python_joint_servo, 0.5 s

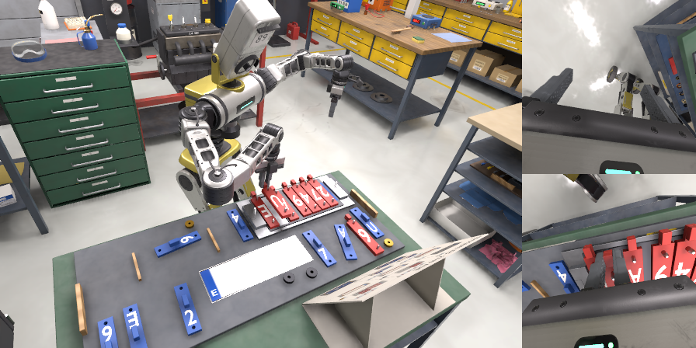R joints 83 39 -84 134 -91 99 -56, 287 -122 81, -2 -7 -100, 50 86 -7, 14. L joints 143 89 -123 118 101 -107 44, 319 398 184, 0 0 -100, 24 -97 0, 110. Torso joints 389. Base. Camera 716 -914 860, -38 68 -63, 84 54 7
right.servo_j([1.447, 0.681, -1.459, 2.335, -1.597, 1.733, -0.969])
right.gripper.move(0.014)
left.servo_j([2.499, 1.550, -2.148, 2.053, 1.757, -1.872, 0.773])
left.gripper.move(0.110)
torso.move(0.389)
base.move(0.000, 0.000, 0.000)

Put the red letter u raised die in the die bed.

right.servo_j([1.429, 0.684, -1.475, 2.338, -1.628, 1.722, -0.975])
right.gripper.move(0.000)
